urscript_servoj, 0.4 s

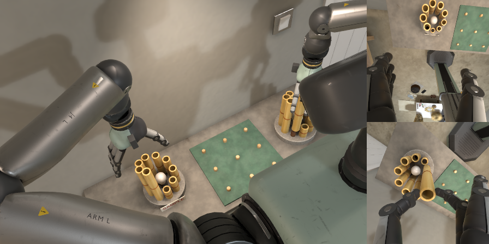R joints 113 57 -126 110 -71 6 10, 483 -340 1113, 0 1 -100, -64 77 0, 25, tips 0 -23 144, 23 89 140, 0 20 146, -23 90 140. L joints 147 49 -132 123 -75 31 -116, 438 283 1293, 0 0 -100, 0 -100 0, 126, tips 0 76 145, 23 -74 147, 0 -74 147, -23 -74 147. Torso joints 931. Base. Camera -39 272 1953, 60 -17 -78, -44 -89 -15
servoj([1.9798, 0.9936, -2.1977, 1.9217, -1.2307, 0.1134, 0.1818]) # right
rq_move(205) # right
set_thumb([0.000, -0.023, 0.144]) # right
set_index([0.023, 0.089, 0.140]) # right
set_middle([0.000, 0.020, 0.146]) # right
set_ring([-0.023, 0.090, 0.140]) # right
servoj([2.5584, 0.8533, -2.3121, 2.1401, -1.3137, 0.5367, -2.0195]) # left
rq_move(0) # left
set_thumb([0.000, 0.076, 0.145]) # left
set_index([0.023, -0.074, 0.147]) # left
set_middle([0.000, -0.074, 0.147]) # left
set_ring([-0.023, -0.074, 0.147]) # left
set_torso([0.931])
set_base([0.000, 0.000, 0.0000])

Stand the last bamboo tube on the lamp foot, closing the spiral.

servoj([1.9777, 0.9866, -2.1952, 1.9192, -1.2299, 0.1140, 0.1866]) # right
rq_move(235) # right
set_thumb([0.000, -0.006, 0.138]) # right
set_middle([0.000, -0.006, 0.135]) # right
set_base([0.000, 0.000, -0.0001])
